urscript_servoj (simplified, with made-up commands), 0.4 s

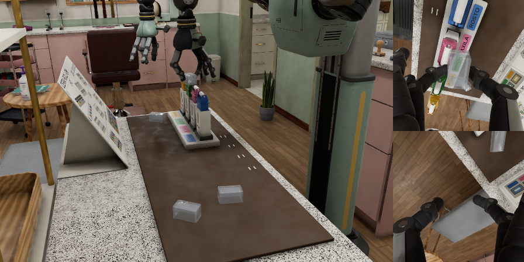R joints 124 41 -127 95 -74 24 85, 564 -298 980, 0 0 -100, 59 81 1, 45, tips 0 -32 145, 23 99 132, 0 30 147, -23 103 129. L joints 120 12 -113 103 -68 25 13, 486 22 973, -1 1 -100, 97 22 0, 24, tips 0 21 144, 23 -78 145, 0 -21 146, -23 -78 145. Torso joints 685. Base. Camera 757 1137 1231, -24 -90 -37, -96 26 -3
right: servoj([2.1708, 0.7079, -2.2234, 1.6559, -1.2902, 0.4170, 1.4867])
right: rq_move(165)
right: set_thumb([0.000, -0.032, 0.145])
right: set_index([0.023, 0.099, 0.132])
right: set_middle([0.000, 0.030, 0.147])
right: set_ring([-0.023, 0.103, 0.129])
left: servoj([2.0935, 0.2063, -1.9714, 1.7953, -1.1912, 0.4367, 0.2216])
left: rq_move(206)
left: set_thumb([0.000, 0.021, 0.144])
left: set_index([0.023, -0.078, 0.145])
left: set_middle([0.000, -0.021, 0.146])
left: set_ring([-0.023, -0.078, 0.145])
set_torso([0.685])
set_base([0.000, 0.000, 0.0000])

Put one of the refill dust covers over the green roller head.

right: servoj([2.1711, 0.7064, -2.2227, 1.6554, -1.2909, 0.4180, 1.4876])
right: rq_move(163)
right: set_thumb([0.000, -0.033, 0.145])
right: set_index([0.023, 0.104, 0.128])
left: servoj([2.0912, 0.0277, -1.9387, 1.7177, -1.1469, 0.4669, 0.1264])
left: rq_move(235)
left: set_thumb([0.000, -0.008, 0.131])
left: set_middle([0.000, 0.021, 0.121])
set_base([0.000, 0.000, -0.0004])
